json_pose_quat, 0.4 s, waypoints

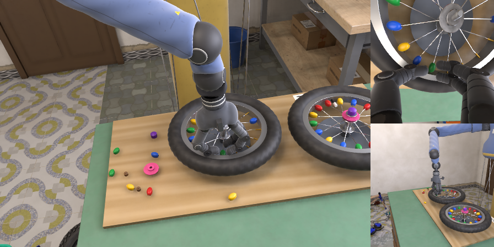R 737 -143 89, 3 8 -100, 7 99 8, 16, tips 0 -20 159, 15 17 159, -15 19 161. Camera 1359 -313 789, -74 9 -67, 22 97 -11
{"arm": {"position": [0.737, -0.143, 0.089], "rotation": [0.012, 0.034, 0.999, 0.038], "gripper": 0.016, "thumb": [0.000, -0.020, 0.159], "index": [0.015, 0.017, 0.159], "middle": [-0.015, 0.019, 0.161]}}

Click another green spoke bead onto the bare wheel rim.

{"arm": {"position": [0.733, -0.142, 0.091], "rotation": [-0.007, 0.035, 0.999, 0.025], "thumb": [0.000, -0.020, 0.158], "index": [0.015, 0.018, 0.160], "middle": [-0.015, 0.019, 0.160]}}
